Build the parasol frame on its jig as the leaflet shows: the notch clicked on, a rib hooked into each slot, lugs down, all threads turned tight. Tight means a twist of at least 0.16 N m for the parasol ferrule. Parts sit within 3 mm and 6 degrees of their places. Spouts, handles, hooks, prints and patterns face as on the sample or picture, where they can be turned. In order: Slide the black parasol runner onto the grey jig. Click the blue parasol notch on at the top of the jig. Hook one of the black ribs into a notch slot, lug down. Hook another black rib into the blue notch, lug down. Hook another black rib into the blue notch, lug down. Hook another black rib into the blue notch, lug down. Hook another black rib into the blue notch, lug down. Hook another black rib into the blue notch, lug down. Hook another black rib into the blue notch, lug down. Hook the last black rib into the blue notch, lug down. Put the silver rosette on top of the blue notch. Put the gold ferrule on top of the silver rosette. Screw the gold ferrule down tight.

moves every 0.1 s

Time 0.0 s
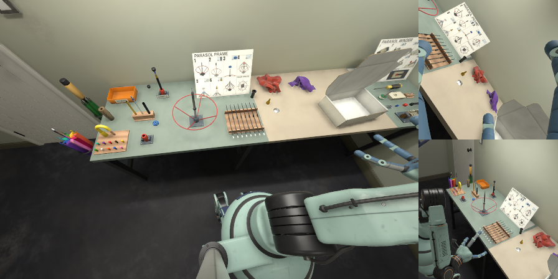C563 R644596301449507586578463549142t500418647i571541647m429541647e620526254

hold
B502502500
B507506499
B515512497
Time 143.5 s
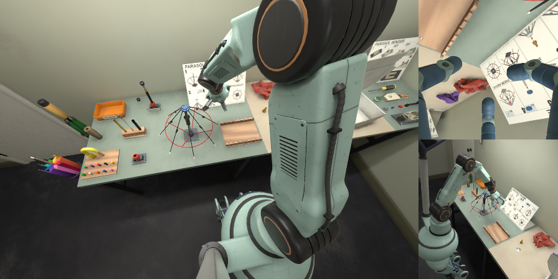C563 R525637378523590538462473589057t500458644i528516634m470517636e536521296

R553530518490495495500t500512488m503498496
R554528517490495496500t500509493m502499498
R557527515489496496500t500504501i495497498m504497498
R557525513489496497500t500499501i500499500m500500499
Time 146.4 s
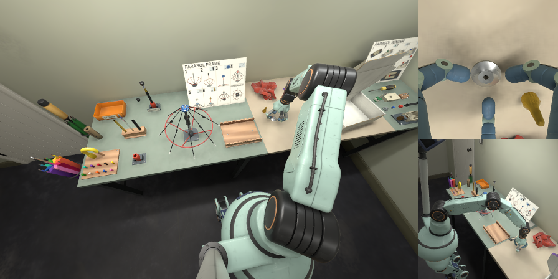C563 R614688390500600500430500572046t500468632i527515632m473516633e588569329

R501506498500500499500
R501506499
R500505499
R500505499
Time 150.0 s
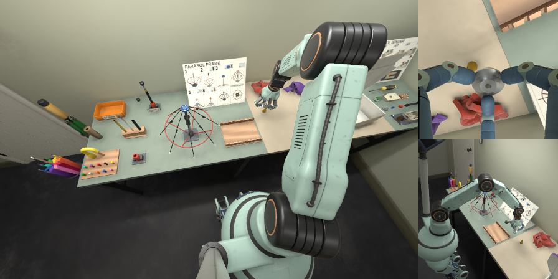C563 R584659392502599514429492570035t500474632i522512632m478512632e571542320

R437477496508499501500
R436476495508499502500
R437474495509499503500
R440471494509498503500
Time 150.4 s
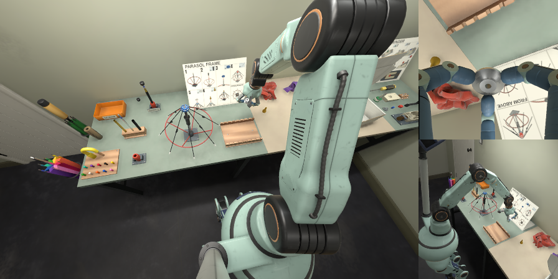C563 R556648390500596527428481567035t500474632i522512632m478512632e557530311

R441468493507498504500
R442467492505498505500
R442467491503498505500
R441467490501498504500
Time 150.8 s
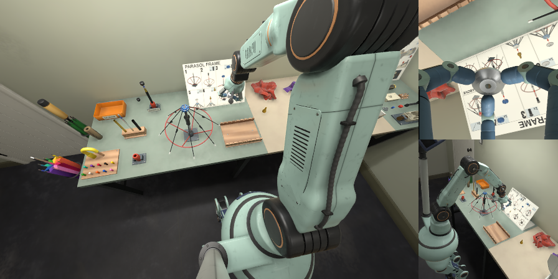C563 R530633386493594534427472563035t500474632i522512632m478512632e548521300

R442469488498499504500
R441470484495499503500
R441472480491498501500
R442474476489498500500
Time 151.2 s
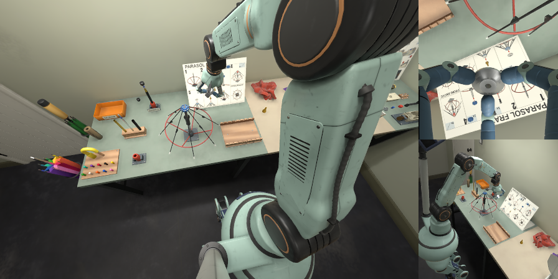C563 R504620378490596525427476564035t500474632i522512632m478512632e541517293

R445478470487498498500
R447481465486498496500
R453489464487499495500
R461498466488499494500
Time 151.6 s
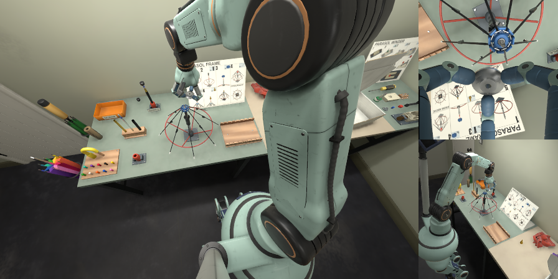C563 R482613362497600507425493565035t500474632i522512632m478512632e532519292

R475509476491499496500
R489516488495499498500
R497512495
R500504499499500500500
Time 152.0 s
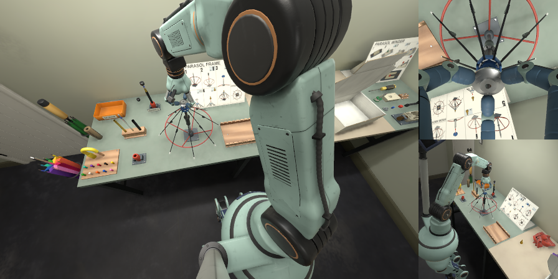C563 R477618356500600500424500565035t500474632i522512632m478512632e526522293

R500501500
hold
hold
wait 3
R499500501
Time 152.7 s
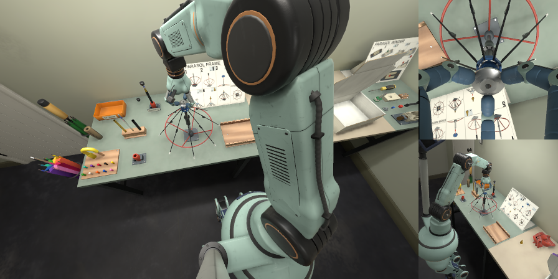C563 R477618356500600500424500565035t500474632i522512632m478512632e526522294

hold
R500500500
hold
R500501500
R500503500
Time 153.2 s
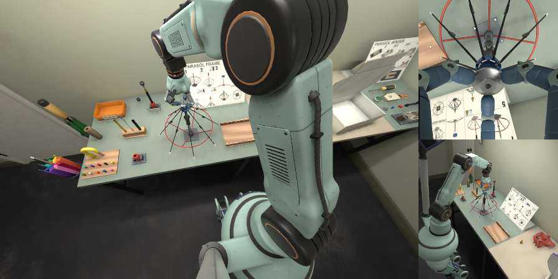C563 R477618357500600500424500565035t500474632i522512632m478512632e526523294

R500505500
R500506500501500500500
R501506500
R500505500
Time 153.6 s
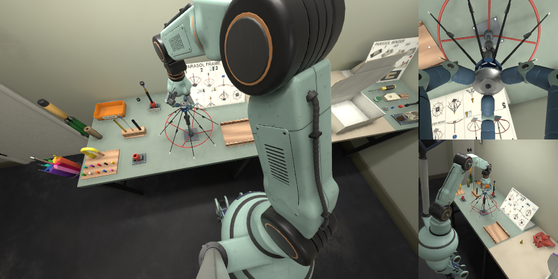C563 R477621357500600501424499565035t500474632i522512632m478512632e526523294

R500506500
R500506500
R500506500
R500505500
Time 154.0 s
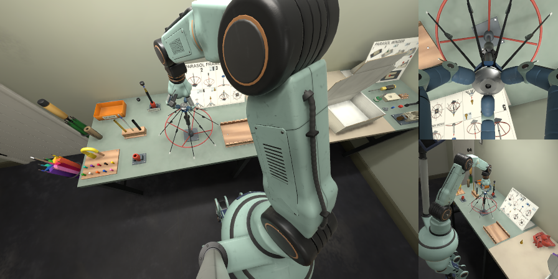C563 R477624357500600501424500565035t500474632i522512632m478512632e525524295

R500506500
R500506500
R500505500
R500505500
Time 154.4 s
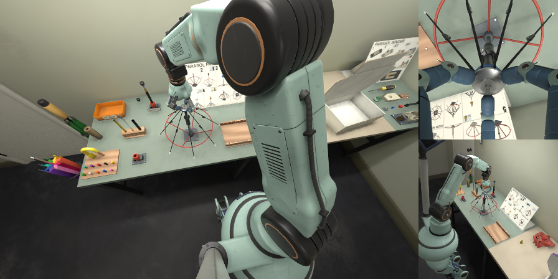C563 R477626357500600501424499565035t500474632i522512632m478512632e525524296

hold
R500500500i496498499
hold
R500500500
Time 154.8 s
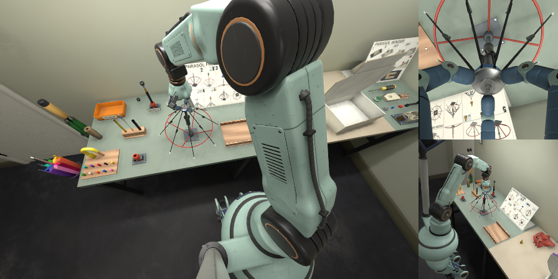C563 R477626357500600501424499565035t500474632i522512632m478512632e525524296

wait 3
Rt500501499i498499499m502499499
Rt500501500i499500500m501500500
Rt500498500i502501500m498501500
Rt500497500i503502500m497502500
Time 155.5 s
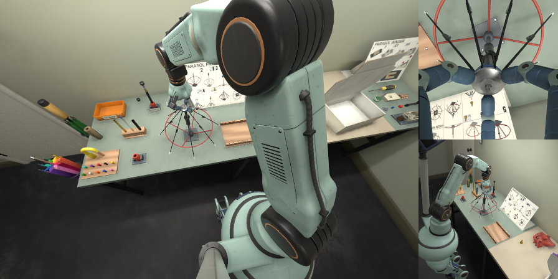C563 R477626357500600501424499565036t500473632i523512632m477513632e525524296

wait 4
Rt500500501
hold
hold
R501484500
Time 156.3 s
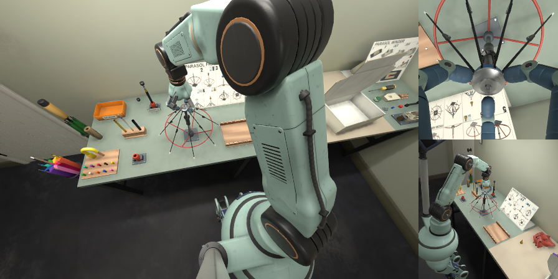C563 R477626357500600501424500565042t500471633i525514632m475514632e525524296

R503470503501501501500
R512471518506505505500
R523480535512508508500
R534494544516511510500
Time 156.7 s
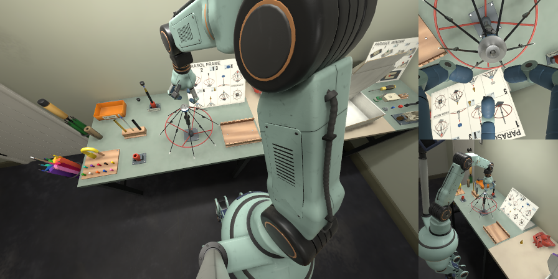C563 R482614365493599510429488569042t500471633i525514632m475514632e531520293

R542506545517512510500
R548514542516513508500
R551518538514513506500
R553522532511512504500
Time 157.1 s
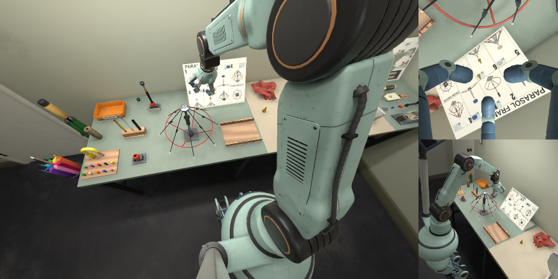C563 R502619384485593534446464576042t500471633i525514632m475514632e540518294

R554527526507511502500
R555531521503511500500
R555533517499511499500
R555534515496511499500
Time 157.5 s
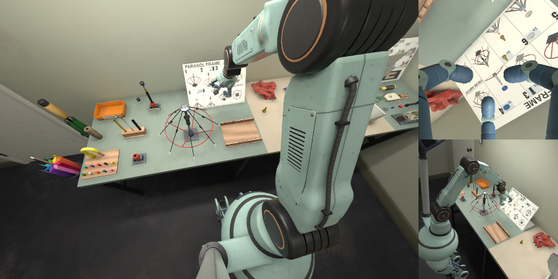C563 R526632394490591540460459582042t500471633i525514632m475514632e546522302

R555533515494511498500
R556532515492511498500
R557530515491511499500
R558527514490511499500
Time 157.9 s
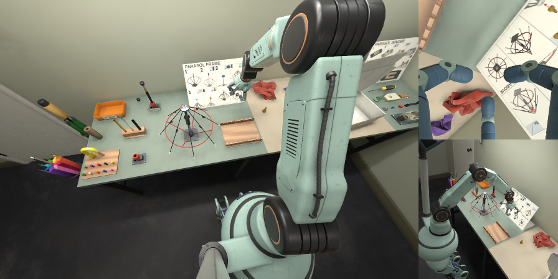C563 R551646401498595530473470592042t500471633i525514632m475514632e554533314

R560524514489510499500
R561522512489510500500
R561521509489511501500
R560523505489511501500
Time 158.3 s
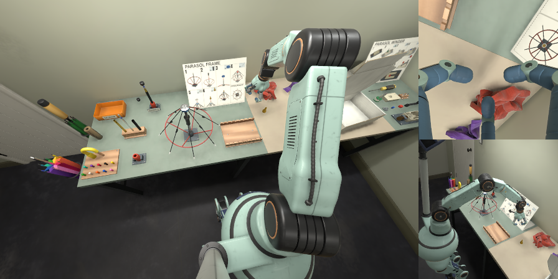C563 R578656406500599514489487598042t500471633i525514632m475514632e567548325

R558527502490510501500
R545530500493507500500
R532532498495505500500
R517529498497503500500
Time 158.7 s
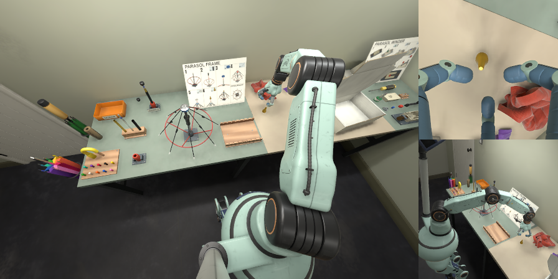C563 R598669406500600501500499600042t500471633i525514632m475514632e578567331

R507523498
R501512499
hold
R500500500
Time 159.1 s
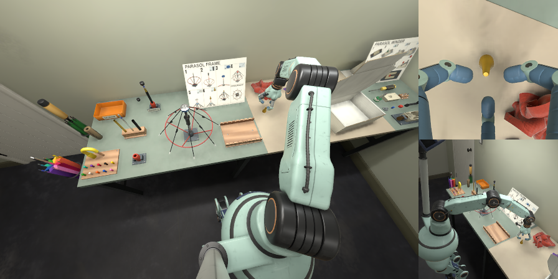C563 R600675406500600500501500600042t500471633i525514632m475514632e579571332

R500500500
R500502500
R501509499
R502517498
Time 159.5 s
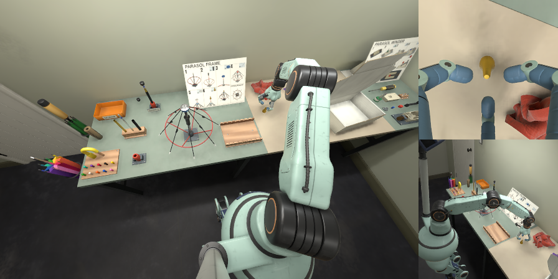C563 R600678405500600500501500600042t500471633i525514632m475514632e580572332

R502522499
R501523500
R500520500
R499518500
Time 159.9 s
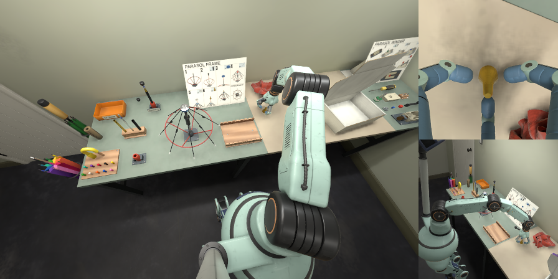C563 R601687405500600500501500600042t500471633i525514632m475514632e580579334

R500514500
R500510500
R500506499
hold
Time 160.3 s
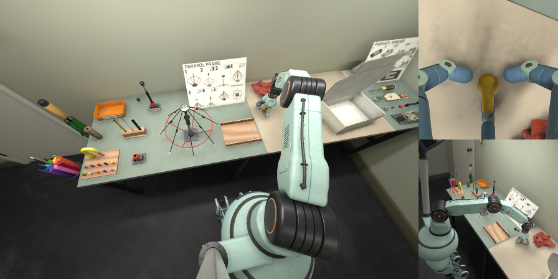C563 R601691405500600500501500600042t500471633i525514632m475514632e580583334

hold
hold
Rt500505500i496498500m504498500
hold
Rt500505500i496498500
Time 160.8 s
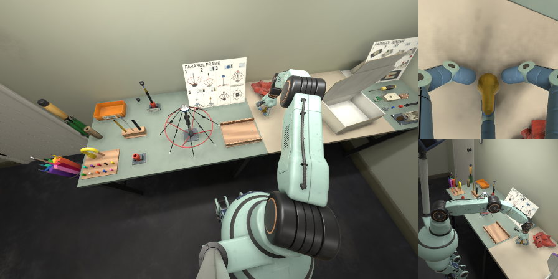C563 R601691405500600500501500600034t500476633i522512632m478513632e580583334

Rt500503500i496498500m504498500
Rt500503500i496498500m504498500
Rt500503500i496498500m504498500
Rt500503500i496498500m504498500
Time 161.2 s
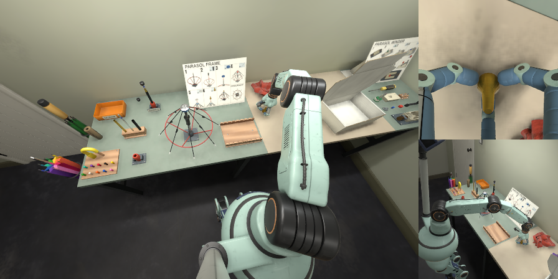C563 R601691405500600500501500600026t500479633i518510632m482511632e580583334

Rt500503500i496498500m504498500
Rt500504500i498499500m499500500
Rt500500499i498499499m502499499
Rt500503497i494497496m506497496
Rt500504496i492495494m509495494
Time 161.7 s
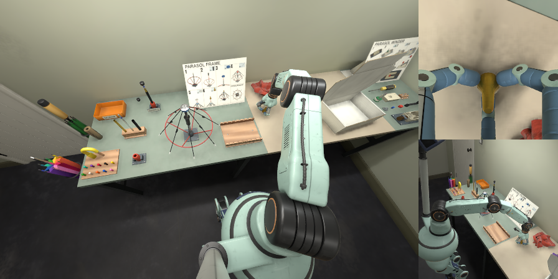C563 R601691405500600500501500600023t500481633i517510633m483510632e580583334

Rt500503497i494497496m506496496
Rt500503498
hold
Ri494497497
